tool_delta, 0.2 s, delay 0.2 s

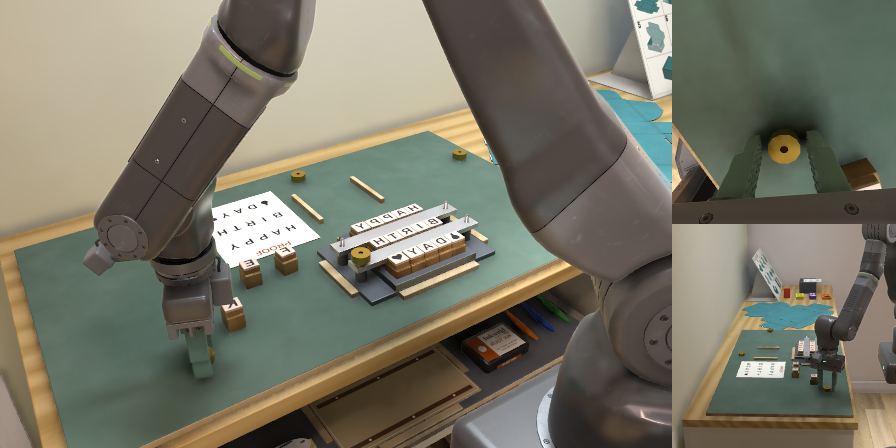R -173 501 533, 0 100 0, -17 0 98, 38. Base. Camera 528, -2 52 85, 100 3 0

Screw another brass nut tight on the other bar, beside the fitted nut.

R500500495500500500462 B500500500
